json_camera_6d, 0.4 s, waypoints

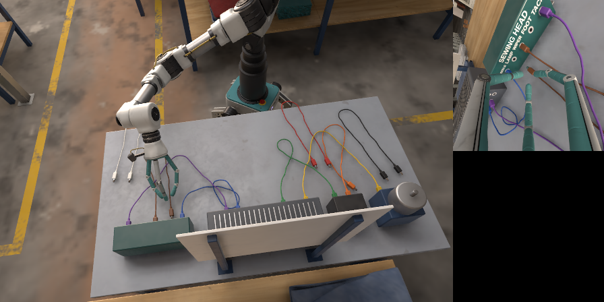R -213 158 1038, 18 95 27, -10 -25 96, 28, tips 0 -20 199, 18 10 200, -18 11 200. Base. Camera 1039, -6 -49 -87
{"arm": {"position": [-0.213, 0.158, 1.038], "rotation": [-0.980, 0.196, -0.047, -0.097, -0.253, 0.963], "gripper": 0.028, "thumb": [0.000, -0.020, 0.199], "index": [0.018, 0.010, 0.200], "middle": [-0.018, 0.011, 0.200]}, "base": [0.000, 0.000, 0.000]}

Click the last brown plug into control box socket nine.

{"arm": {"position": [-0.209, 0.175, 1.031], "rotation": [-0.978, 0.202, -0.056, -0.108, -0.257, 0.960], "gripper": 0.028, "thumb": [0.000, -0.020, 0.199], "index": [0.018, 0.010, 0.200], "middle": [-0.018, 0.011, 0.199]}, "base": [0.000, 0.000, 0.000]}
